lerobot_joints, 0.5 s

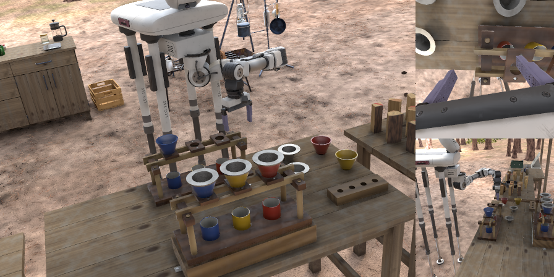R joints -56 96 75 128 -104 -98 -75, 604 -51 239, 0 0 -100, 4 -100 0, 110. Torso joints 659. Base. Camera 1988 -958 1010, -79 43 -45, 53 84 -12
{"j1.pos": -56.4, "j2.pos": 96.1, "j3.pos": 75.5, "j4.pos": 127.5, "j5.pos": -103.7, "j6.pos": -97.5, "j7.pos": -75.3, "grip.pos": 100, "t1.pos": 658.8, "forward.pos": 0.0, "left.pos": 0.0, "turn_left.pos": 0.0}

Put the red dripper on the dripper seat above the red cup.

{"j1.pos": -70.1, "j2.pos": 91.8, "j3.pos": 79.0, "j4.pos": 122.1, "j5.pos": -97.1, "j6.pos": -98.4, "j7.pos": -55.2, "grip.pos": 100, "t1.pos": 659.4, "forward.pos": 0.0, "left.pos": -0.2, "turn_left.pos": 0.0}
